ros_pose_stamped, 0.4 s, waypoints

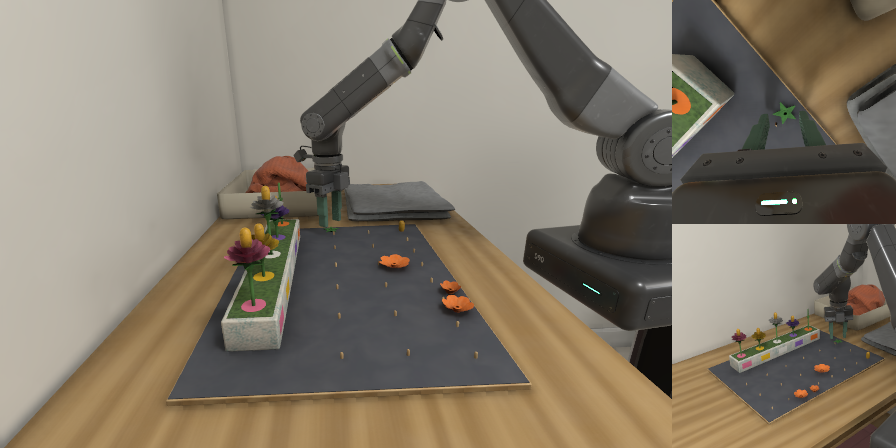R 566 -289 42, 0 0 -100, -69 -73 0, 43. Camera 673 522 309, -14 -94 -33, -99 16 -3
pose: {position: {x: 0.5664, y: -0.2889, z: 0.0417}, orientation: {x: 0.929, y: -0.370, z: -0.001, w: 0.002}}
gripper: {position: 0.0428}

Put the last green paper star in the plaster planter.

pose: {position: {x: 0.5666, y: -0.2886, z: 0.0230}, orientation: {x: 0.929, y: -0.370, z: -0.001, w: 0.002}}
